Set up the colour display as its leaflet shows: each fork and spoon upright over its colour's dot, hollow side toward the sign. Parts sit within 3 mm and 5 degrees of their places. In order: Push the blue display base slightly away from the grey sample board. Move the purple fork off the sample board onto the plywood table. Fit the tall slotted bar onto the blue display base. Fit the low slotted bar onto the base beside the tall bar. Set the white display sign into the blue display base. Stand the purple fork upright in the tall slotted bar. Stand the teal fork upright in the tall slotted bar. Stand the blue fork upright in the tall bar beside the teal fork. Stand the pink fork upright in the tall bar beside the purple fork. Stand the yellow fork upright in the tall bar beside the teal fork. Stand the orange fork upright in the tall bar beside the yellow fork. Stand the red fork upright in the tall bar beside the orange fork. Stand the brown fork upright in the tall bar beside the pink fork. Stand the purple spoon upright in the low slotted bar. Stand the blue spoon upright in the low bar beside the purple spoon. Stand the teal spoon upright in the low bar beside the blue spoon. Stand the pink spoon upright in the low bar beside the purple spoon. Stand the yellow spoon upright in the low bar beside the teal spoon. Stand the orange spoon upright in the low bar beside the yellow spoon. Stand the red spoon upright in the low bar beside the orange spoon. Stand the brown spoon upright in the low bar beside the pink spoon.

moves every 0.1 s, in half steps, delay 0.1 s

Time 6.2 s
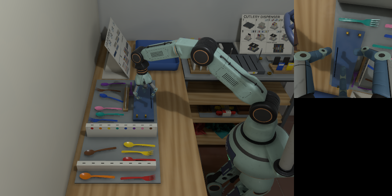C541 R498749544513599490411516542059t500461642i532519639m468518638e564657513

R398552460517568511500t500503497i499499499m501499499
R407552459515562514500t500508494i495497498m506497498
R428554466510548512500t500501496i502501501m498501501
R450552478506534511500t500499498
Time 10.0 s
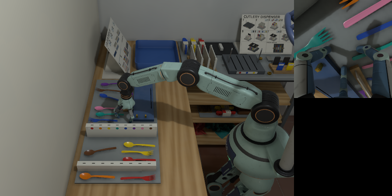C541 R474778533499600500447499585072t500458645i540524646m465524645e549681507

R517528499t500498501i496497500
hold
Rt500496501i495497500m495496502
Rt500496502i495496500m494496502
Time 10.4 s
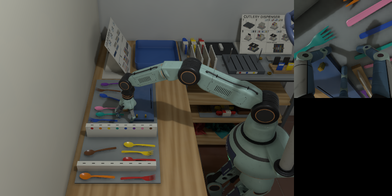C541 R475778533499600500447500585070t500459645i540523646m466524645e550679507

Rt500495502m493496502
R506522500i495497500m493495502
R506510500m493496502
R503496497500502500500t500495502m492496502
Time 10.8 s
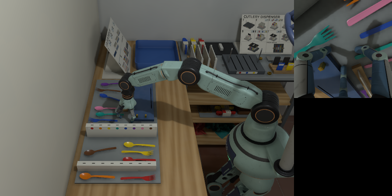C541 R476777533500600500447500585068t500458646i536521646m465522646e550679507

R500480492499504504500i500500501
R487462479495508511500t500500499i502502501
R472450463488514519500t500503499i503502500m496498500
R469452457485514522500m502502499
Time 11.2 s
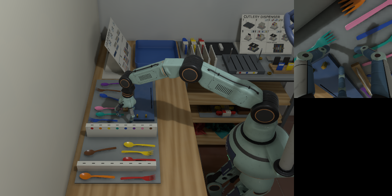C541 R474772530494600497451500587073t500454647i536521647m458519647e552675506

R478462465491508522500m504503499
R500478486498492514500m504503499
R529498513509470503500m503502499
R545510531518452498500t500500499
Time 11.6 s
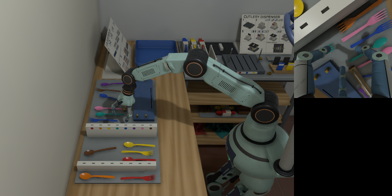C541 R470765524482598492453498588072t500456647i537522646m461521647e555666504

R551510531524438495500
R543504524525434496500
R527500515523440499500
R515498511517452502500
